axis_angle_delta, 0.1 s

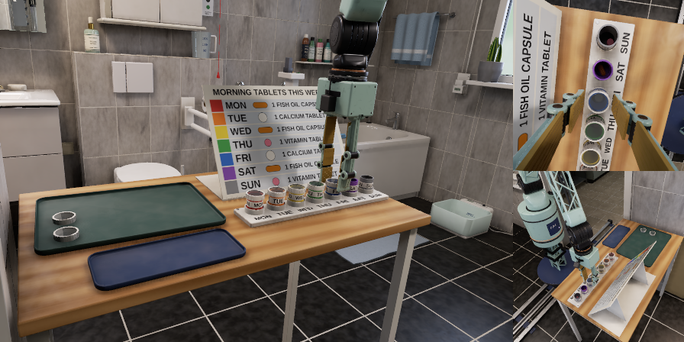R 720 -289 65, 0 0 -100, -100 1 0, 55. Camera 52 356 356, 81 -50 -30, -51 -86 6

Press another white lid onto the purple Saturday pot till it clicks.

position: 0.1 1.5 2.2
